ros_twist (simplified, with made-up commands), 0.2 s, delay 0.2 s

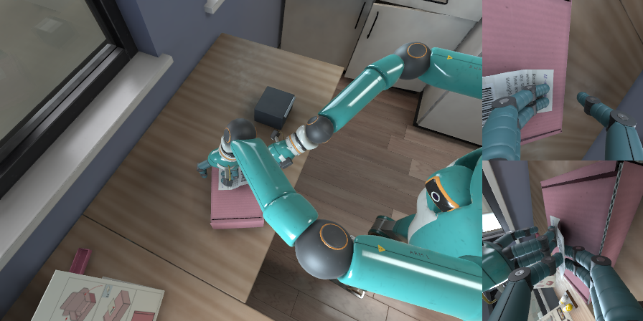R 586 211 110, 50 67 -54, -45 -33 -83, 0, tips 0 -6 143, 12 4 146, -12 5 146. L 670 272 101, 30 22 -93, 73 57 37, 41, tips 0 31 145, 12 -28 146, -12 -28 146. Base. Camera 388 484 824, 30 -36 -88, -82 -57 -4

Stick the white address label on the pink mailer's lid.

right_twist: {linear: {x: 0.000, y: 0.000, z: 0.000}, angular: {x: 0.00, y: 0.00, z: 0.00}}
right_gripper: {position: 0.000}
right_thumb: {thumb_x: 0.000, thumb_y: -0.028, thumb_z: 0.007}
right_index: {index_x: 0.000, index_y: 0.031, index_z: 0.009}
right_middle: {middle_x: 0.000, middle_y: 0.032, middle_z: 0.010}
left_twist: {linear: {x: 0.000, y: 0.000, z: 0.000}, angular: {x: 0.00, y: 0.00, z: 0.00}}
left_gripper: {position: 0.046}
left_thumb: {thumb_x: 0.000, thumb_y: 0.000, thumb_z: 0.000}
left_index: {index_x: 0.000, index_y: 0.000, index_z: 0.000}
left_middle: {middle_x: 0.000, middle_y: 0.000, middle_z: 0.000}
cmd_vel: {linear: {x: 0.000, y: 0.000}, angular: {z: 0.00}}
